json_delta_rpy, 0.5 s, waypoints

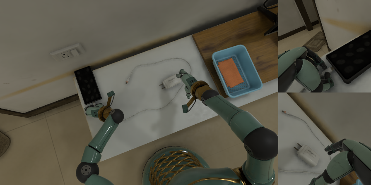R 439 -136 99, 0 0 -100, 100 0 0, 81, tips 13 -10 103, 18 89 104, 3 90 105. L 516 246 0, 46 -4 -88, -10 -100 0, 3, tips 14 -27 91, 16 -47 91, 6 -38 53. Camera 306 102 917, 20 -7 -98, -36 -93 -1

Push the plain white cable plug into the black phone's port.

{"right": {"position": {"x": 0.7, "y": -0.4, "z": -0.5}, "rotation": {"roll": 0.1, "pitch": 0.1, "yaw": 0.0}}, "left": {"position": {"x": -0.3, "y": -0.1, "z": 0.3}, "rotation": {"roll": 0.0, "pitch": -0.1, "yaw": 0.0}, "grip": 0.00, "thumb": {"thumb_x": 3.5, "thumb_y": -17.4, "thumb_z": -9.8}, "index": {"index_x": 3.2, "index_y": 15.0, "index_z": -10.1}, "middle": {"middle_x": 0.0, "middle_y": -0.1, "middle_z": 0.5}}}
